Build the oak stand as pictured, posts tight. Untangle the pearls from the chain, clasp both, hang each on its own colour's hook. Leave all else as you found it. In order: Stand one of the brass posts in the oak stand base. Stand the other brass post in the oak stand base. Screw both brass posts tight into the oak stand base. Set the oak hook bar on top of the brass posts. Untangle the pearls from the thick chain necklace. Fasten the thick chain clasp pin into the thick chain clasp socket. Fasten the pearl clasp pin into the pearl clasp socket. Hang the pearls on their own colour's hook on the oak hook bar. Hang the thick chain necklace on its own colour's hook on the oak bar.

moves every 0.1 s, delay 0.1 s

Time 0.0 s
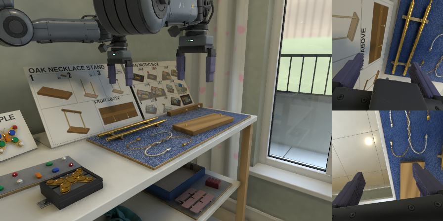C513 R523520429500600500424500565094e487480347 L454530483500600500576500435094e394483415

hold
R500498500 L500498500
R500492500e500492500 L500492500e500492500
R500485500e500483500 L500485500e500483500
R500479501e500479500 L500479500e500479500
R500475500e500479501 L500475500e500480500
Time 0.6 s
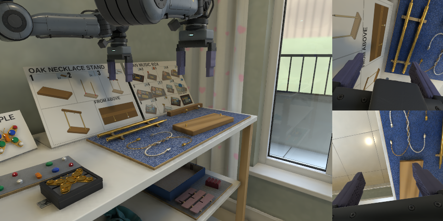C513 R523515429500600500424500565094e487476347 L454525483500600500576500435094e394479415

R500475500e500480501 L500475500e500480501
R500478500e500480500 L500478500e500480500
R500481500e500480500 L500481500e500480500
R500481500e500480500 L500481500e500480500
R500480500e500480500 L500480500e500480500
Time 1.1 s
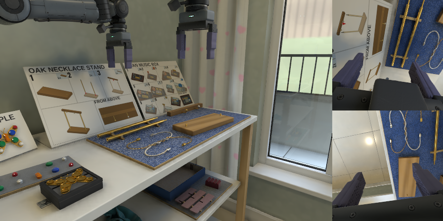C513 R523503429500600500424500565094e487465347 L454513483500600500576500435094e394468415

R500480500e500480500 L500480500e500480500
R500481500e500480500 L500481500e500480500
R500484500e500480499 L500484500e500480500
R500490500e500483499 L500490500e500483499
hold
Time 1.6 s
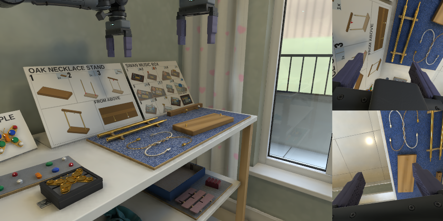C513 R523492429500600500424500565094e487454347 L454502483500600500576500435094e394456415

hold
hold
hold
R500499500
hold
R499502497
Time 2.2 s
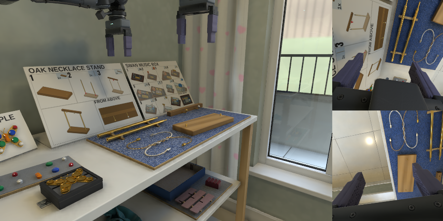C513 R523492429500600500424500565094e487452347 L454502483500600500576500435094e394454415

R499506492500499500500
R498510486
R496514479499498500500
R494518472499497500500
R493520466499497500500
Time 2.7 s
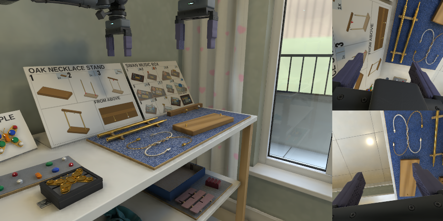C513 R521498422500600499422500563094e485454341 L454502483500600500576500435094e394454415

R490522461498496500500e491505462
R488522456498495499500
R486521452498494499500
R484519448498493500500 L500500500
R482517446498492500500e484494448
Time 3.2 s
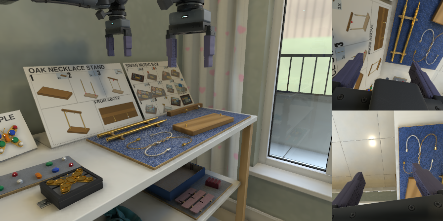C513 R515509398501600496417503555094e479456319 L454502483500600500576500435094e394454415

R479513445498491500500e486490446
R478509445498491500500
R477505446498491500500
R476501448498490500500
R476497452498489501500e490475454
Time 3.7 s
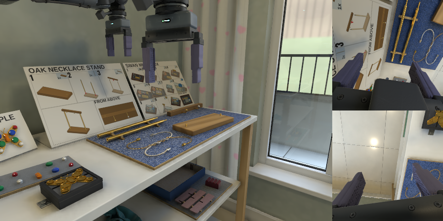C513 R502515367502600493408505540094e469449290 L454502483500600500576500435094e394454415

R476493456498490501500e492474458
R477491461499491502500e493473462
R479490465499491502500e494473467
R481489470499492502500e495474472
R484489474500493502500e498477476
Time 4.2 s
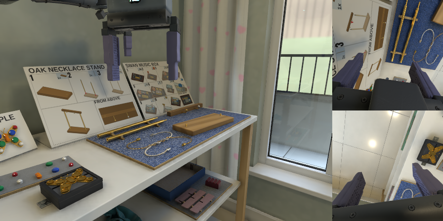C513 R489510345501600491402503521094e464434268 L454502483500600500576500435094e394454415

R486490480500494502500e498480481
R488492485499495501500e500484485
R492494490500496501500e501488489
R495496494e499493495
R497498497e499497498
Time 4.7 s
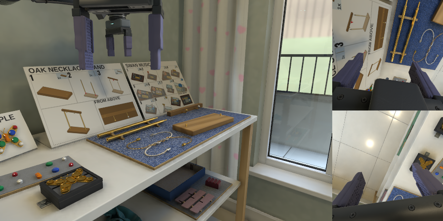C513 R483505336499600492401500512094e463424257 L454502483500600500576500435094e394455415

R500500499e501499499
Re501500500
hold
hold
B501498502
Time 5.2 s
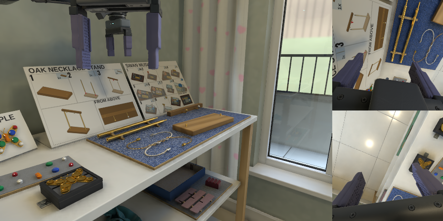C513 R483505335499600492401500512094e463423257 L454502483500600500576500435094e394454415

B503494508
B507489515
B510484522
B513479529
B516474535
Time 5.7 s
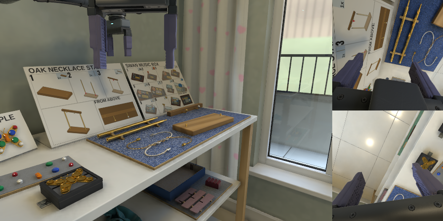C513 R490505338500600492400500506094e472423258 L454502483500600500580500439094e397454413

B519470541
B522466547
B525462553
B528458558
B530455563
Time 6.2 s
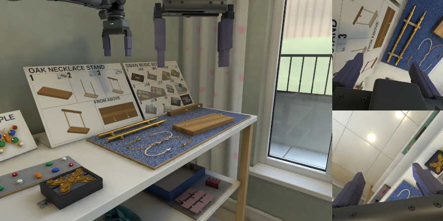C513 R514505348501600491401500488094e509423266 L452502485500600500589500455094e408454406

B532452568
B534450571
B535447574
B537445577
B538444579
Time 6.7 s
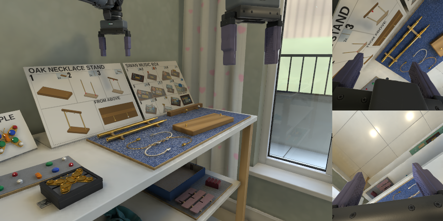C513 R547505371503600492408500462094e562423290 L450502486500600500598500481094e428454398

B539443580
B540443581
B540443581
B539443581
B539443581
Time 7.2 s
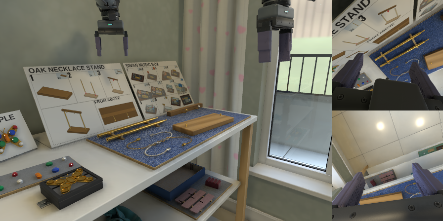C513 R574505408506600494424500435094e614423335 L447502487500600500599500512094e453454397

B539444579
B537445577
B536447575
B534449572
B532452567
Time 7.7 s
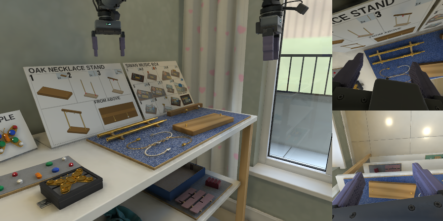C513 R589505450507600495447500415094e649423393 L443502487500600500591500541094e477454403

B530455563
B528458559
B525461554
B522465548
B519470542
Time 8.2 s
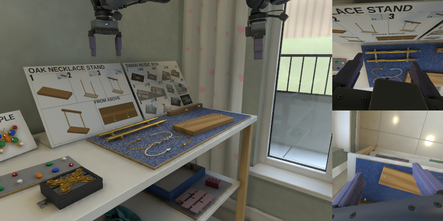C513 R591505484508600497468500405094e663423444 L441502486500600500579500561094e494454412

B516474536
B513479529
B510484522
B507488516
B504493509
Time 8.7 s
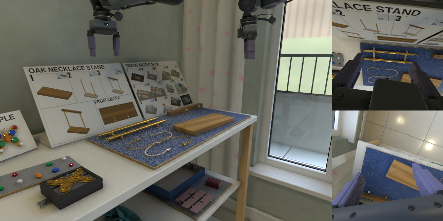C513 R589505501508600498479500402094e665423472 L440502486500600500571500570094e501454419

hold
hold
hold
hold
hold
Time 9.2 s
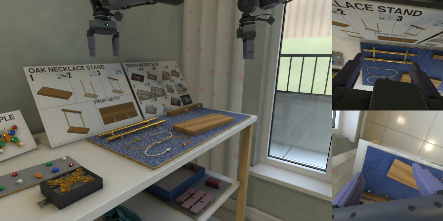C513 R589505502508600498480500402094e665423476 L440502485500600500571500571094e502454420

hold
R501500499 L502503500500503500460
R502500499 L505508499499506500460
R502500498 L509514498498510500460
R502500498 L511518498498515500460
L512520499498517500466
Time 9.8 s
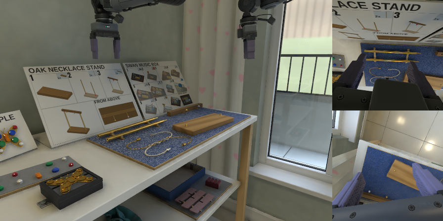C513 R589505501508600498480500402094e666423476 L442506485500600498577501564076e503455419

L513521498498517500500
L513522498498518500500
L513523498498518500500
L513522498498518500500
L513521498498518499500
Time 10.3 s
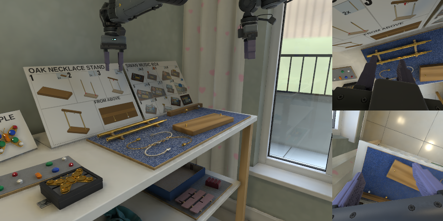C513 R590505501508600498480500402094e666422476 L449518484499600494594503534042e504455415

L513522498498518499500
L513522498498518500500
L513522498497518500500
L513522498497517500500
L513521498498517500500
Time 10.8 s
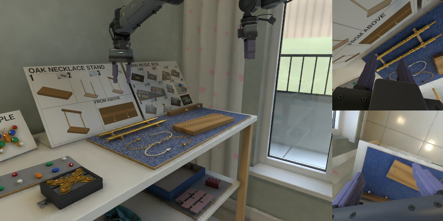C513 R590505501508600498480500402094e666422476 L456530483497599490600503499042e502455412

R500500500 L513521498498518500500
L512522499498518500500
L512522499498518500500
L513522498498518499500
L513521498498518499500
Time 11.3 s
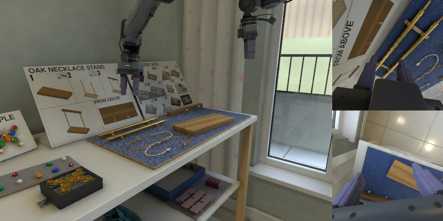C513 R590505501508600498480500402094e666422476 L463542482492599488594503465042e497454411

L512522499498517500500
L512524499498516500500
L509526499499512500500
L506527499499508500500
L504523500500505500500
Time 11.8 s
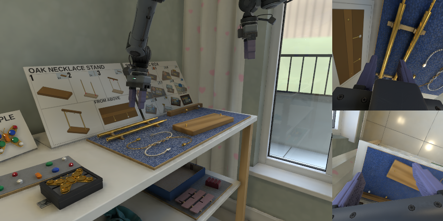C513 R590505501508600498480500402094e666422476 L470556481489598487579501438042e492453415

L501516501
L500508499
hold
hold
L500503500
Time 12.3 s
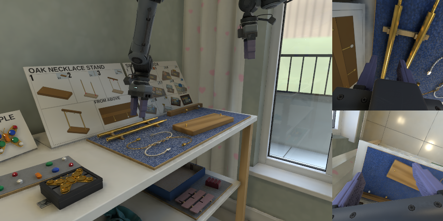C513 R590505501508600498480500402094e666422476 L471563481488598487576501435042e491452420

L500507500499500499500
L500511501
L500514501
L501515501
L501515500
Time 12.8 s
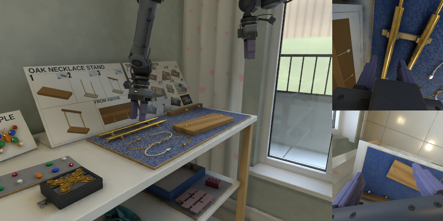C513 R590505501508600498480500402094e666422476 L471568481489598486576499435042e492451426

L500511501
L500507500
L499504499
L500501500
hold
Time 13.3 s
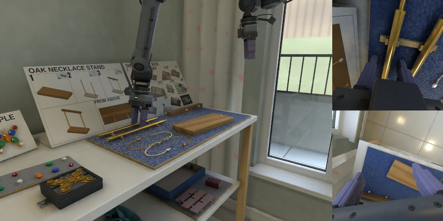C513 R590505501508600498480500402094e666422476 L471574481489598486576499435042e493449434

L500500500500500500460
L500500500500500500460
L500500500500500500460
L500500500500500500462
hold
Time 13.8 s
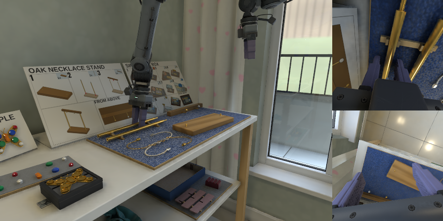C513 R590505501508600498480500402094e666422476 L471574481489598486576499435024e493449434

hold
hold
hold
L500493500
L501486500
L505478500502498500500
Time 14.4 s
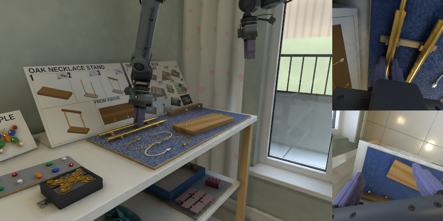C513 R590505501508600498480500402094e666422476 L471572481489598486576499435012e492450432

L511472502504496500500
L521472504507493500500
L530475507511490500500
L536477508512489499500
L538478507513488499500
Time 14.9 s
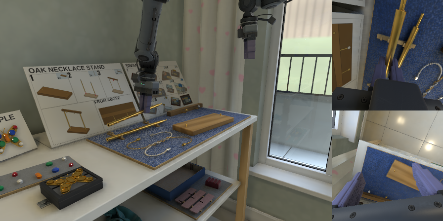C513 R590505501508600498480500402094e666422475 L480558483490599496582506444012e496454410

L538479508513488499500
L538479508513488499500
L537478509513488500500
L537478508513488500500e512498481
L537478508513488499500
